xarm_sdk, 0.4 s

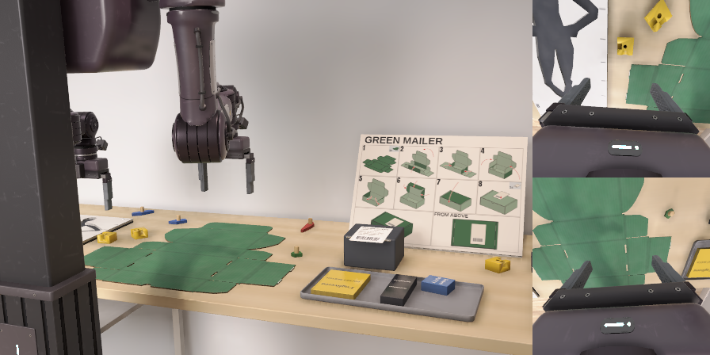R 433 -96 180, 0 0 -100, 0 -100 0, 110. L 416 299 119, 0 0 -100, 0 -100 0, 110. Base. Camera -894 -745 492, 91 37 -19, 37 -93 -3
right.set_servo_cartesian([432.7, -96.4, 179.7, 179.9, 0.2, 0.0])
right.set_gripper_position(850)
left.set_servo_cartesian([416.2, 299.0, 119.3, 179.9, 0.1, 0.0])
left.set_gripper_position(850)
base.move(0.0, 0.0, 0.0)

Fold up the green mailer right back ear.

right.set_servo_cartesian([433.4, -96.8, 152.7, 180.0, 0.1, 0.0])
left.set_servo_cartesian([415.7, 298.3, 92.2, 180.0, 0.1, 0.0])
base.move(-0.2, -0.1, 0.0)
